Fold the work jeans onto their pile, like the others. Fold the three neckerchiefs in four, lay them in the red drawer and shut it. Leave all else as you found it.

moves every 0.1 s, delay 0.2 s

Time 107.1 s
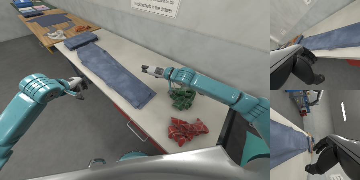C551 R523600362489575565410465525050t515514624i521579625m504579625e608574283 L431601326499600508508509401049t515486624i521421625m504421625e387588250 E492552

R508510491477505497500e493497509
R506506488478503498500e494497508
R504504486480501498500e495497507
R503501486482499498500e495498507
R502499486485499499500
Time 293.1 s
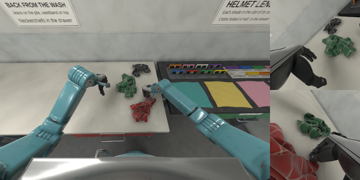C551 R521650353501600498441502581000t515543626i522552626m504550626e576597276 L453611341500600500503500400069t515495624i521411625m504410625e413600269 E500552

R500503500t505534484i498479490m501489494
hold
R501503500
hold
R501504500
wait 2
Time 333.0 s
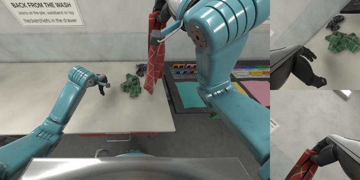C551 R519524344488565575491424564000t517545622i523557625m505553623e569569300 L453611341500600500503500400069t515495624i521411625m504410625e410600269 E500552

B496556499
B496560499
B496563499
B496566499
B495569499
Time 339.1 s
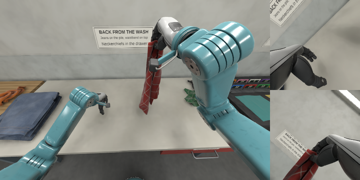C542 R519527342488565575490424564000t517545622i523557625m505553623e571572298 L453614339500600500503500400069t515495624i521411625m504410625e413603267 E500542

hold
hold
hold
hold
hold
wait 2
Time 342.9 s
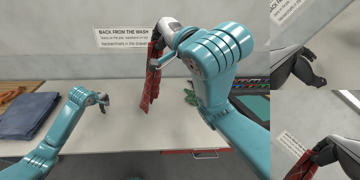C542 R519527342488565575490424564000t517545622i523557625m505553623e571572298 L456613340509600500502500400069t515495624i521411625m504411625e414604266 E500542

L513496506500502485500
L513496506500501486500t500498500
L513496505500501486500t500499500i500501500m500501500
L513496505500501485500t500498500
L513496505500502485500t500500501
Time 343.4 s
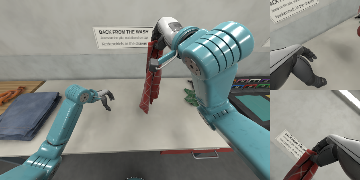C542 R519527342488565575490424564000t517545622i523557625m505553623e571572298 L464611343535594498499499400068t515495624i521411625m504411625e418606266 E500542

L513496506500502485500t500499500
L513497506500501486500
L513497506500501486500t500501500
L514497505500502485500t500501500i500501500m500501500e502501498
L514497505500502485500t500499500m501500500e497500499
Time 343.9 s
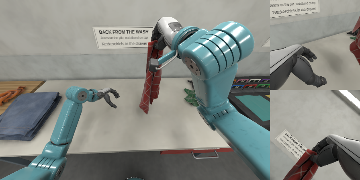C542 R519527342488565575490424564000t517545622i523557625m505553623e571572298 L471609346558581496496499400066t515493624i521412625m504412625e422608264 E500542

L513497506500501485500t500499500m500501500e500501499
L513497506500501486500e506502499
L513497505500501487500m500501500e503501500
L512497504499501488500e498499501
L509498504499501490500e499499501
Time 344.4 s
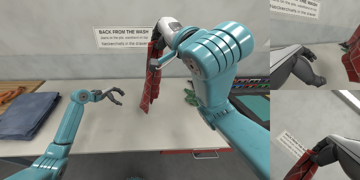C542 R519527342488565575490424564000t517545622i523557625m505553623e571572298 L480606349579561494492500400065t515493624i521413625m504413625e424608264 E500542

L506498503500501492500
L504499501
hold
hold
hold
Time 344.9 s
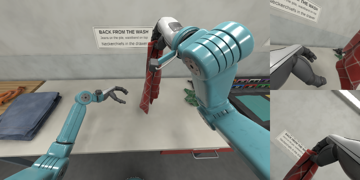C542 R519527342488565575490424564000t517545622i523557625m505553623e571572298 L484605350586550492491500400065t515493624i521413625m504413625e424608264 E500542

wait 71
L506502509500503499500e498494511
L512504518500505498500e497488521
L514505522500506498500e501485526
L513505522500506499500e504484526
L513504521500506499500e505482527
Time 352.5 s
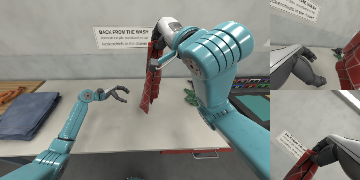C542 R519527342488565575490424564000t517545622i523557625m505553623e571572298 L487605354586549489487500401065t515493624i521413625m504413625e423606269 E500542

L513504520500505499500e505481525
L508503513500503499500e503487516
Le501495506
hold
hold
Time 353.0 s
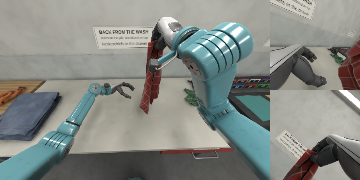C542 R519528342488565575490424564000t517545622i523557625m505553623e571572298 L493608363586547480477500403065t515493624i521413625m504413625e426597281 E500542

hold
hold
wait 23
L501494498500499499500
L502488495499497498500t500494500i500504500m500502500
L503483493499495497500t500498500i500502500
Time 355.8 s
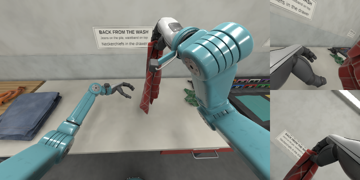C542 R519528342488565575490424564000t517545622i523557625m505553623e571572298 L493608363586547480477500403065t515493624i521413625m504413625e426597281 E500542

L505481491500494496500t500496500i500503500
L506480491500494496500t501487499i499509500m500506500
L506481491499494496500t500496500i500505500m500505500
L506483493499494496500t500499500i500503500m500505500
L507486494500494496500t500497500i500503500
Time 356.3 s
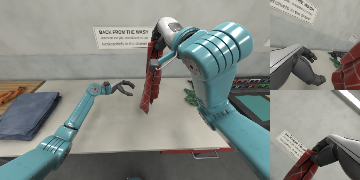C542 R519528342488565575490424564000t517545622i523557625m505553623e571572298 L495599360590542487486500401055t515487624i521418625m504416625e424600277 E500542

L507489495500494496500t499499500i500502500m500502500
L508491495499495496500t500496500i500503500e500505495
L508493497500496497500t500490499i500508499m500505500e498502498
L508496498500497498500t500499500i500502500m500501500e498500499
L509497499t500503500i500498500m500501500e499499501
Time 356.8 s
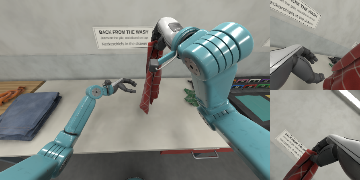C542 R519527342488565575490424564000t517545622i523557625m505553623e571572298 L499592357593536497497500400045t515482624i521423626m504421625e425603273 E500542

L509499499e499498503
L509499499
L510498499
L510498499e504499503
L509499499e500497504
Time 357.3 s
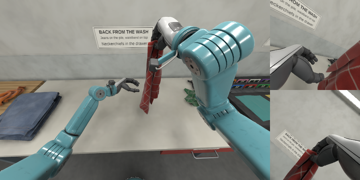C542 R519527342488565575490424564000t517545622i523557625m505553623e571572298 L503590356594534499499500400043t515482624i521424625m504423625e425603273 E500542

L506500500e497497504
L505500500e497497503
Le498498502
hold
hold
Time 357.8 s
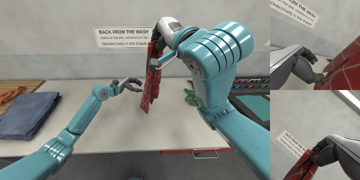C542 R519527342488565575490424564000t517545622i523557625m505553623e571572298 L507590356594534499499500400044t515482624i521424625m504423625e425602275 E500542

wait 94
L501500500
L504500500
L507499501
L510498502
L512498503e505496507
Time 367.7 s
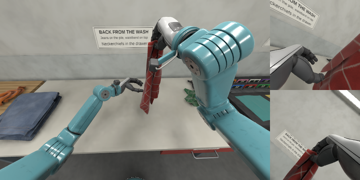C542 R519527342488565575490424564000t517544622i523557625m505553623e571572298 L509590356594534499499500400044t515482624i521424625m504423625e425602275 E500542

L512498505e502493509
L509498506e501492509
L507498506e500493508
L505500505e499494507
L502500504e499497504
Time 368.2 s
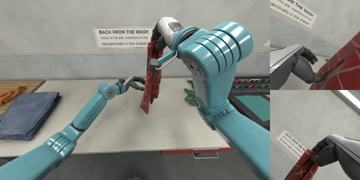C542 R519527342488565575490424564000t517544622i523557625m505553623e571572298 L514589358594534499499500400044t515482624i521424625m504423625e428599280 E500542

Le500499502
hold
hold
hold
hold
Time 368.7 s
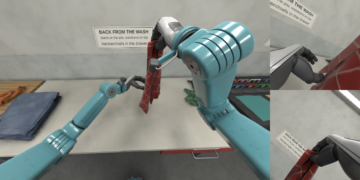C542 R519527342488565575490424564000t517544622i523557625m505553623e571572298 L515588359594534499499500400044t515482624i521424625m504423625e428598281 E500542

hold
hold
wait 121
L498501500
L496502500
L495503500500499500500
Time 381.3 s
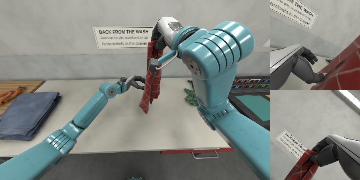C542 R519527342488565575490424564000t517544622i523557625m505553623e571572298 L515588359594534499499500400044t515482624i521424625m504423625e428598281 E500542

L495503500
L495503500
L495502500
hold
hold
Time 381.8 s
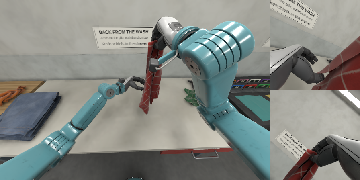C542 R519527342488565575490424564000t517544622i523557625m505553623e571572298 L513590359594534500500500400044t515482624i521424625m504423625e426598280 E500542

hold
hold
hold
hold
hold
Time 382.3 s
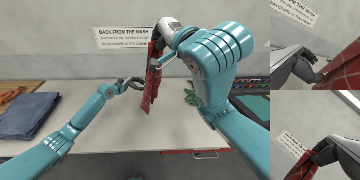C542 R519527342488565575490424564000t517544622i523557625m505553623e571572298 L512590359594534500500500400044t515482624i521424625m504423625e425598280 E500542

hold
hold
hold
hold
hold
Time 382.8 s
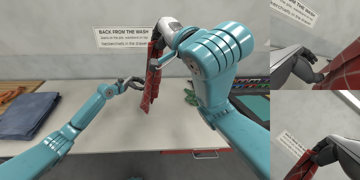C542 R519527342488565575490424564000t517544622i523557625m505553623e571572298 L512590359594534500500500400044t515482624i521424625m504423625e425598280 E500542

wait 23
L501500500i500501500m500501500
L502500500t500499500m500502500
L504500501t500496500i500503500m500501500
L505500502501501500500t500498500i500502500m500502500
L505500502t500496500i500503500
L504500502t501488498i500508499m500505499
L504499503t500496500i500504500m500504500e500496504
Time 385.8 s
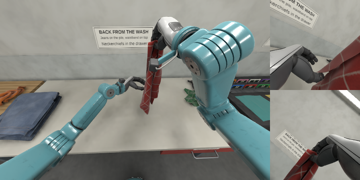C542 R519527342488565575490424564000t517544622i523557625m505553623e571572298 L513590360594534500500500400039t515480624i521426625m504425625e426598280 E500542

L503499503t500498500i500502500m500501500e498495505
L502500502t500491498i500507498m500504499e499496504
L502500501t499500500i500502500m500503500
L501499501t500493498i500505499
Lt499505501i500497501m500500501
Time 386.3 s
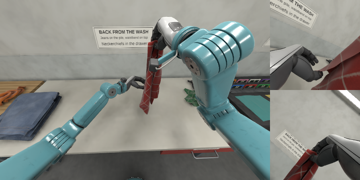C542 R519527342488565575490424564000t517544622i523557625m505553623e571572298 L515590361594534499499501400026t516472624i521433625m504429625e427596282 E500542

Lt500498500i500501500m500501500
Lt501490498i500506499m500504499
Lt500500501i500500501m500501500
Lt499506502i500496501
Lt499509502
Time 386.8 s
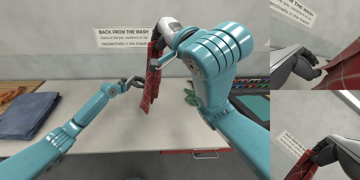C542 R519527342488565575490424564000t517544622i523557625m505553623e571572298 L515590361594534499499501400014t516465622i521438624m504434625e427596282 E500542

hold
hold
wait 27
L501500500i500501500
L502499500t500499500
L503498499499500500500t501495499i500503499m500501500
